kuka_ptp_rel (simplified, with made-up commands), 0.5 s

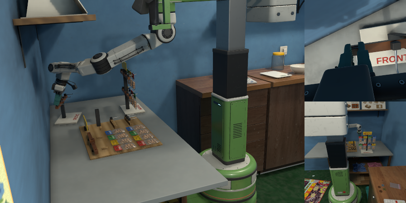R joints -3 67 78 56 -52 -71 -39, 935 -306 953, 33 -8 -94, -25 -97 0, 13. Torso joints 548. Base. Camera 899 1550 1459, -29 -91 -29, -95 31 -6

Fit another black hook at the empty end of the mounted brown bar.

PTP_REL {A1 -0.10, A2 -0.04, A3 -0.03, A4 0.09, A5 0.02, A6 -0.03, A7 0.06}
GRIP(51.0)
